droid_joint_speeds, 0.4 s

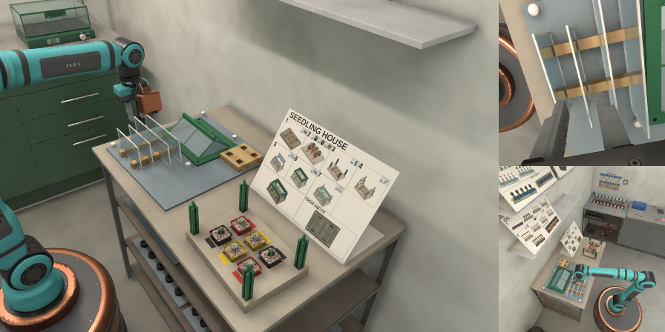R joints -3 -10 108 0 82 99, 549 23 183, 0 0 -100, 99 -10 0, 30. Base. Camera -60 -1062 865, 60 54 -60, 69 -72 4

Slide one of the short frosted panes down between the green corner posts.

[0.00, 0.02, 0.18, 0.00, -0.20, 0.00, 0.73, 0.000, 0.000, 0.000]
